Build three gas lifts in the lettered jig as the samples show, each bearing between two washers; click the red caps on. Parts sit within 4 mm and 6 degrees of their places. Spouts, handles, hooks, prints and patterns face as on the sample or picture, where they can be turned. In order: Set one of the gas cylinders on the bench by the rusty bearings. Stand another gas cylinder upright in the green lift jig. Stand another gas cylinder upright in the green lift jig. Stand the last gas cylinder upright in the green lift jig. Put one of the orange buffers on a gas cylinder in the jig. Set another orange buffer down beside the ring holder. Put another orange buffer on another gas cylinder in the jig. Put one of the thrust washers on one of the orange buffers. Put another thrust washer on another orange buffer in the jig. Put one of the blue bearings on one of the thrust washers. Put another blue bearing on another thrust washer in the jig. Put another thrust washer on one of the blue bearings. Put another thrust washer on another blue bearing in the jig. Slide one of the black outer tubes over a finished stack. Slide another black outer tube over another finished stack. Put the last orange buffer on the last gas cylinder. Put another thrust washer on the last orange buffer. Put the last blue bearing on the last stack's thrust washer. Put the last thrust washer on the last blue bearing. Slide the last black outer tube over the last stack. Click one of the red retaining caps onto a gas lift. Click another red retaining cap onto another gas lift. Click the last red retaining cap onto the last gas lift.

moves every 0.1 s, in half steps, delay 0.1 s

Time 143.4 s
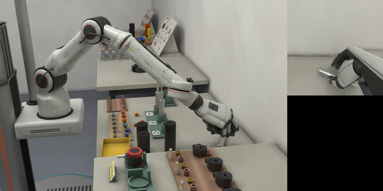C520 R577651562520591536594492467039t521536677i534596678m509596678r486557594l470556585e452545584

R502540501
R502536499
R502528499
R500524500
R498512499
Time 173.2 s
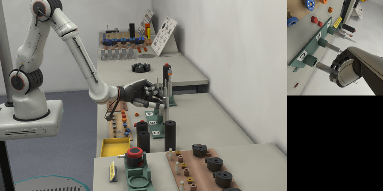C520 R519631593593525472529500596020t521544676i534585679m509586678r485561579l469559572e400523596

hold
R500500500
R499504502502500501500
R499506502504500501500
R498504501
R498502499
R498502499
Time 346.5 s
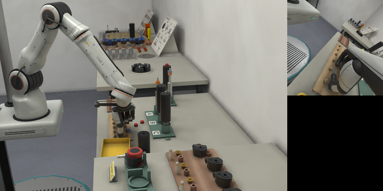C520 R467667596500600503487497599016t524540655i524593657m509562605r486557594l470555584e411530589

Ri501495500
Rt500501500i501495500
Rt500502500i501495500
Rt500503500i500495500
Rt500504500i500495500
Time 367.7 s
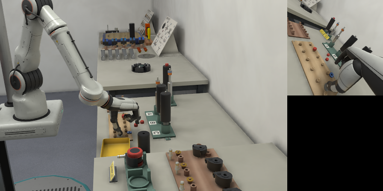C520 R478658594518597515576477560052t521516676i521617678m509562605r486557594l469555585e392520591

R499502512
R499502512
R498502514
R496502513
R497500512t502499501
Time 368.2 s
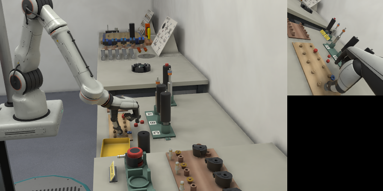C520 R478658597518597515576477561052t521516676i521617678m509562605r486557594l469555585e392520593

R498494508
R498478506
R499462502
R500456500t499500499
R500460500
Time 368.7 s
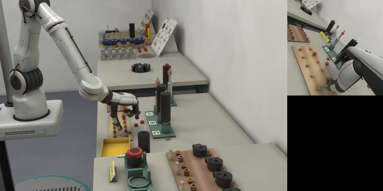C520 R478651598519597515576476560053t523515677i521617678m509562605r486557594l469555585e387517596

R498474499
Rt499500500
hold
hold
hold
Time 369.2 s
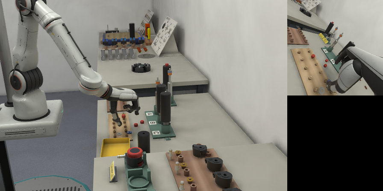C520 R478648598519597515576476560053t521515677i521617678m509562605r486557594l469555585e385517597

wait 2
R501502496498502501500t500505500i500494498
R503504490495506505500t500509494i500489487
R505508483492512512500t500512485i501488483
R505510476489518516500t501510483i502489482
R506512473489518516500t500503491i502490490
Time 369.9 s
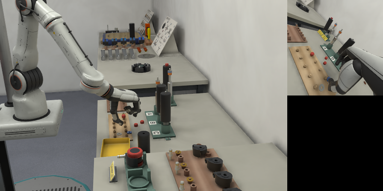C520 R479650594512599509582485555032t522528664i523602661m509562605r486557594l469555585e384516598

R508510473487518515500t501504491i501495495
R506508479490514512500t502509494
R503502488494508507500t501505495i500497500
R500500494495504503500
R501498498t500500499
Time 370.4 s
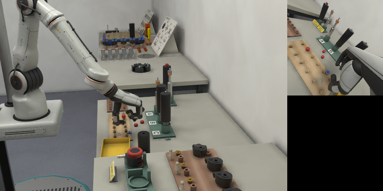C520 R480652589503600502589497546022t523535655i524595657m509562605r486557594l469555585e385516599

Rt500501500
hold
Rt501503500i501497499m500500499r500500499l501500499
Rt500501500i500499500m500501500r500499500l501500500
Rt501504499i501496499m500500499r500500499l501500499
Rt500502500i499501500m500500501r500500501l500500501
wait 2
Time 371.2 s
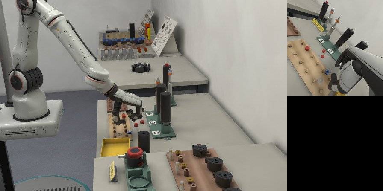C520 R480652589503600501589497546017t524539655i524593656m509562605r486557594l470555585e385516599

R498514506i500501500
R499530512
R500546515
R501552513
R500548508
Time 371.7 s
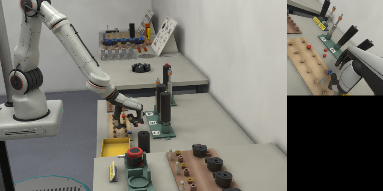C520 R480661591502600501589497546017t524540655i524594656m509562606r486557594l470555585e391519597

R499534504
R498516499
R498504499
hold
hold
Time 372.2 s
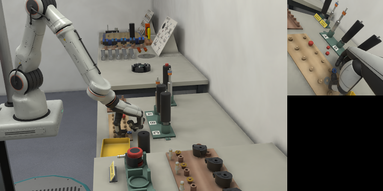C520 R480666592503600501589497546017t524540655i524594656m509562606r486557594l470555585e395520595

Rt500505500i500495500
hold
hold
Ri500495500
Rt500501500i500495500
Rt500501500i500495500
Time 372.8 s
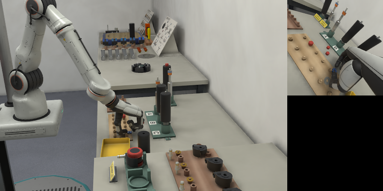C520 R480666592503600501589497546009t524545655i525588657m509561605r486557594l470555585e395520595

Rt500503500i501495500
Rt500503500i501495500
Rt500504500i501494500
Rt500504500i500494500
Rt500501499i500498498r500500499l501500499
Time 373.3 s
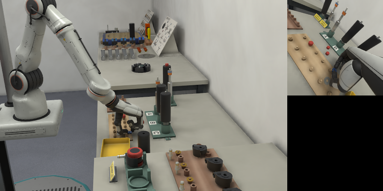C520 R480666592503600501589497546004t524547655i526583658m509561605r486557594l470555585e395520595

Rt501505497i501495496m500500497r500500496l501501497
Rt502508495i502492494m500499495l501501496
Rt501509496r500500496l501501496
Rt501510496i501490496m500500495r500500496l501501496
Rm500500495r500500496
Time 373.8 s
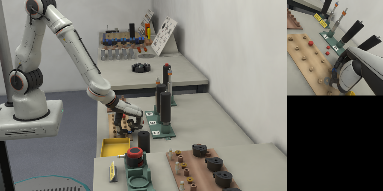C520 R480666592503600501589497546004t524547655i526583657m509561600r486557589l470557580e395520595

Rr500501496l500501497
Rm500500496r500501496l500501497
Rm500500496r500501496l500501497
R498498499
R498494499m500501496r499501496l500501497
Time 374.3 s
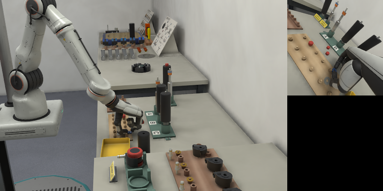C520 R480666592503600501589497546004t524547655i525582657m509561593r486558583l470558575e395520595

R500490500
R500488500
R499476502m500502498r500502499l500501499
R499460502
R507440512500496500500
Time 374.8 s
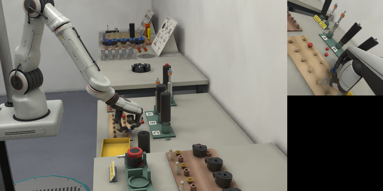C520 R480661592503600501589497546004t524547655i525582657m509564589r486560580l469560573e390518597

R522424533500490500500i502491495r499502499
R533416553502484501500
R539416561502482501500
R538416563500480500500
R540416563500480500500
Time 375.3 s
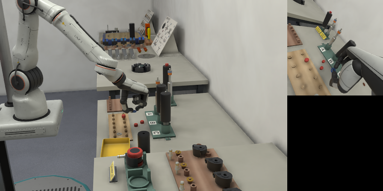C520 R489639605503600501581497558005t524547655i526582657m509564589r485561579l469560572e383515604

R540418563502482501500
R542418564502482501500
R542422566502480501500
R545426571502480501500
R549438576502480499500
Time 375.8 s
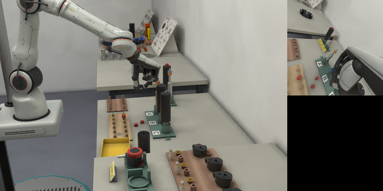C520 R501618623502600501570498572005t524547655i526582657m509564589r485561579l469560572e385516606

R554450582502480499500
R553462584502482499500
R553470584502482499500
R540490563502486499500
R521516535
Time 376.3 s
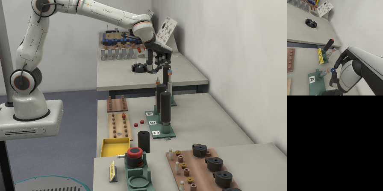C520 R515608644502600501556498583005t524547655i526582657m509564589r485561579l469560572e399521610

R507524512504498499500
hold
hold
hold
hold
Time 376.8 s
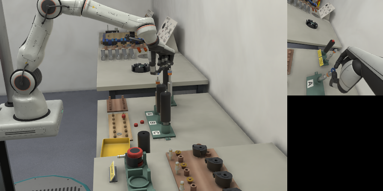C520 R516612646502600503556496583005t524547655i526582657m509564589r485561579l469560572e401522610

hold
hold
R497498497
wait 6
R501500498
R503504497
R503506497
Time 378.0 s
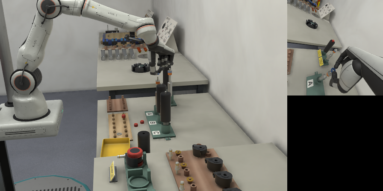C520 R516612646502600503556496583005t524547655i526582657m509564589r485561579l469560572e402522610

R501506498
R498504499
R498506499
R498504499
R498502499
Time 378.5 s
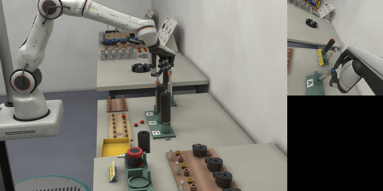C520 R517614646502600503556496583005t524547655i526582657m509564589r485561579l469560572e402522610

R498502499
hold
R498502499
R498502499
R498504499
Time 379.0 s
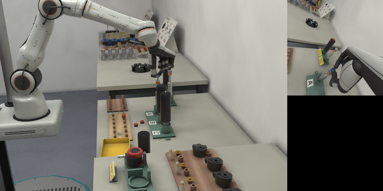C520 R517615646502600503556496583005t524547655i526582657m509564589r485561579l469560572e403522610

R499506498
R499508498
R498508499
R498508499
R498508499
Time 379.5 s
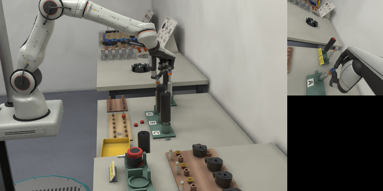C520 R517617646502600503556496583005t524547655i526582657m509564589r485561579l469560572e403523610

R498508499
R498508499
R498506499
R499502498
hold
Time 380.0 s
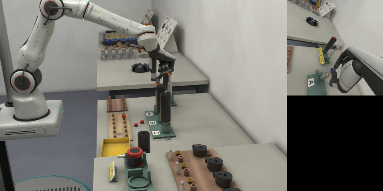C520 R517620646502600503556496583005t524547655i526582657m509564589r485561579l469560572e404523610

hold
hold
R498498499t501505498i501495497
Rt499500500i500499500
R498496499t500499500i500501500
R498494499t500498500i500502500
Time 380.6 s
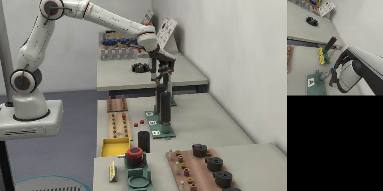C520 R517620645502600503556496583005t524547655i526582657m509564589r485561579l469560572e404523610

R498492499t501497500i500503500
R498490499t500493500i499509500m500498507r500500504l500500503
R498474499t499491501i498512500m500497510r501496508l501497507
R497456497t499494500i498509499m500498511r500498505l502495507
R486446484500496500500m500500509r500497508l501497507
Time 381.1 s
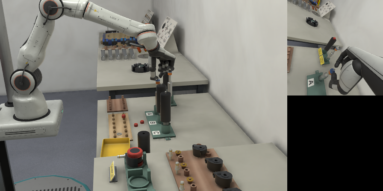C520 R517616646502600503556496583017t524539655i524593657m509561597r486559585l469558577e402522610

R472454465500490500500m500501506r500499507l500500502
R456486442500482500500m500501504l500500503
R444520426500476500500l501500502
R439542421499474502500r500500501
R439546423499474502500m500500501r500500501l501500502
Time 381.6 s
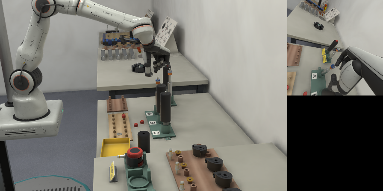C520 R506612632503600503543496590020t523538655i524595656m509562605r486557593l470556583e396520606

R440552425499474502500
R441558427499474504500
R443560430499474504500
R443562430499474502500
R443562430499474502500
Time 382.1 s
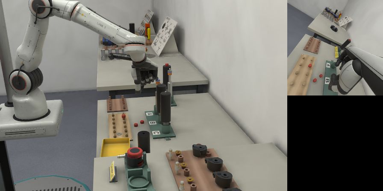C520 R491627613502600504520496598020t523538655i524595656m509562605r486557594l470556584e398521600

R445560430499474504500
R445560430497474503500
R445562430498474501500
R449562438499476502500
R457558446499480502500
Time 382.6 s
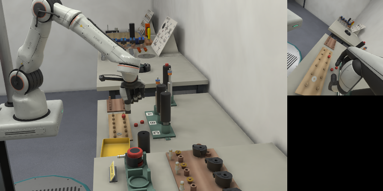C520 R476643595501600504496496600020t523538655i524595656m509562605r486557594l470556584e403525592

R472550467498488501500
R487538486498494501500
R496520499
hold
hold
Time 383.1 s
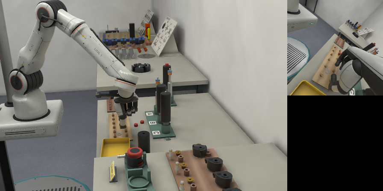C520 R471653589500600504488496599020t523538655i524595656m509562605r486557594l470556584e407528589

R498498499
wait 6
R499498502
hold
hold
hold
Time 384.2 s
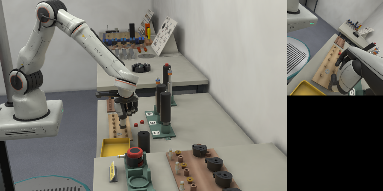C520 R471653589499600504488496599020t523538655i524595656m509562605r486557594l470556584e407527589

R493512504
R487528509
R485546510
R487552509
R490548506
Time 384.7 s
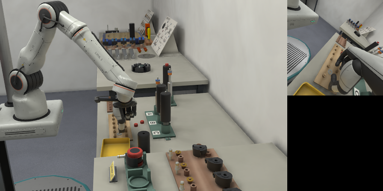C520 R469662591499600504488496599020t523538655i524595656m509562605r486557594l470556584e410530588

R496534501
R498516499
hold
hold
Rt501504500i501495500
hold
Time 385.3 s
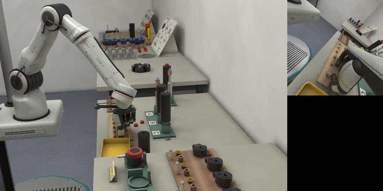C520 R469667591500600503488497599019t524538654i524594656m509562605r486557594l470556584e412531587

Rt501504500
Rt500503500i500495500
hold
Ri500496500
Rt500503500i500496500
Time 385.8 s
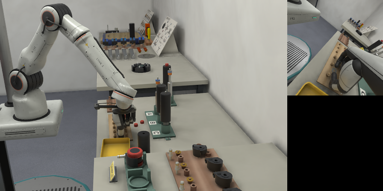C520 R468667591499600503488496599010t524543654i525587656m509562605r486557594l470556584e412531587

Ri500496501
Rt500504501i500496501
Rt500504501i500496501
Rt500500501i500499500
Rt500501499i500498499m500500499r500500499l500500499
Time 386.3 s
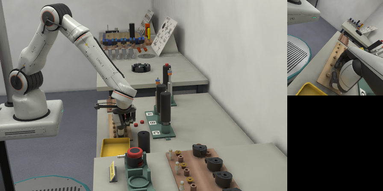C520 R468666591499600504488496599005t524547655i525584657m509562605r486557594l470556584e412531587

Ri501497498m500500495r500500496l500500496
Rt501503499i501496499
Rm500500495r500500496l501501496
Rm500500495r500500496l501501497
hold
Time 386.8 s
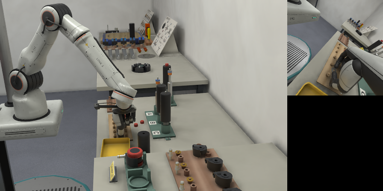C520 R469667591499600504488496599005t524546655i526584657m509562599r486557589l470557579e412531587

Rm500500496r500501496l500501497
hold
R499500498
R499496498m500501499r499502498
R498492499
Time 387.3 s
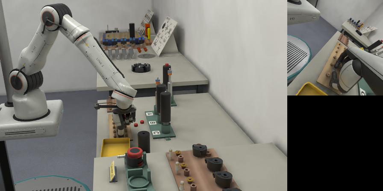C520 R468666591499600504488496599005t524546655i526583657m509562595r486558585l469558576e412531587

R500490500
R500480500t500502499i500497499
R500464500m500500501r500500501l501500501
R506446510500504500500m500499502
R521430529500512500500l501499501
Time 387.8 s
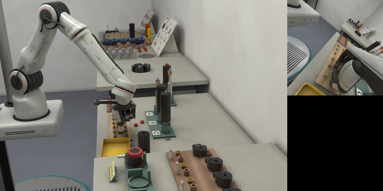C520 R469659591500600504489496599006t524546655i525583657m509563595r486559585l470558577e408528589

R535422545500518500500
R543422554500520500500
R546424557500524500500
R548426559502524501500
R548426559502524499500
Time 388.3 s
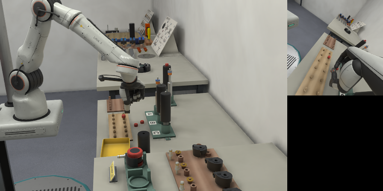C520 R481638606500600503510497600005t524546655i525583657m509562596r486559585l470557577e399522597

R548426559501524498500t501504498i501496498
R547426561502524499500m500501499r500500499l500500499
R550428560502524499500l500501499
R553434563501524498500t500504499
R556440568501526498500
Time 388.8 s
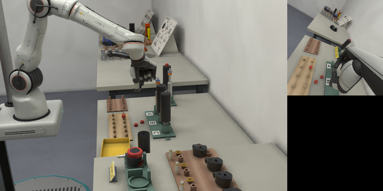C520 R495619622501600502532498595006t525546655i526583657m509563595r486559584l469558576e395519604

R559452573502526499500
R562462576502524499500
R562472576501522498500
R561480573501522496500
R546494557501518496500
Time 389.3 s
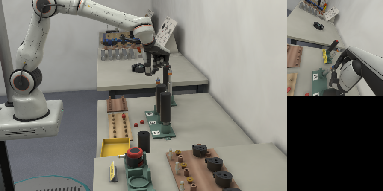C520 R512609642500600503552497585006t524546655i526583657m509563595r486559584l469558576e399521609

R523518529501510496500
R506524508
hold
R499502498m500500499
R499500498m500500501
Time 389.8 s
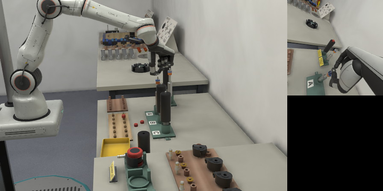C520 R516612646502600503556496583006t524546655i526583657m509563595r486559584l469558576e401522610

Rr500500501l501499501
hold
hold
R499498498
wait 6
R499502498
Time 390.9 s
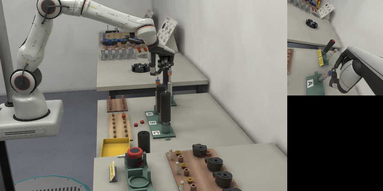C520 R516613646502600503556496583006t524546655i526583657m509563596r486559585l470557577e401522610

R499506496
R499508496
R499508498
R498508499
R498506499
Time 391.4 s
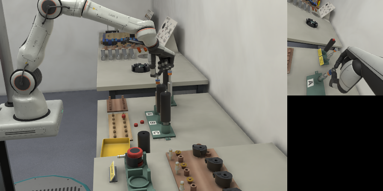C520 R516615646502600503556496583006t524546655i526583657m509563596r486559585l470557577e402522610

R498502499
R498500499
R498500499
R498502499
R498502499
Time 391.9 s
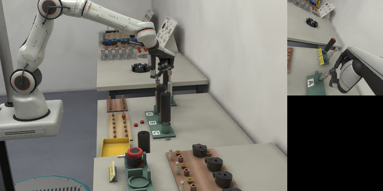C520 R516616646502600503556496583006t524546655i526583657m509563596r486559585l470557577e402522610

R498504499
R498506499
R499508498
R499508498
R498508499
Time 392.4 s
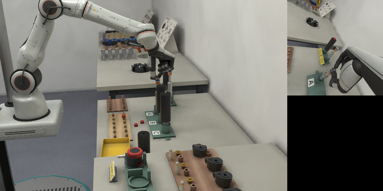C520 R516618645502600503556496583006t524546655i526583657m509563596r486559585l470557577e403523610

R498506499
hold
hold
hold
Rt500502499i500498499
Rt500501500i500499500
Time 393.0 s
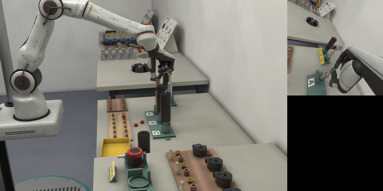C520 R516619646502600503556496583006t524546655i526583657m509563596r486559585l470557577e403523610

Rt500499500i500501500
Rt500498500i500502500
Rt500497500i500503500
Rt500494500i499508500m500500503r500500503l500500502
Rt500492500i499510499m500499506l500499505
Rt500495499i499508499m500499507l501499506
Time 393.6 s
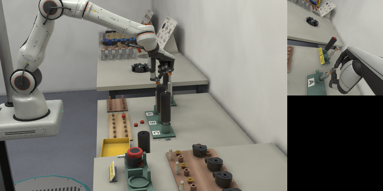C520 R516619646502600503556496583013t524542655i525589657m509563597r486559587l469557578e403523610

Rm500500506r500500503l501499504
Rr500500503
Rl500500501
Rm499500501r500499502l500500501
Rr500499502
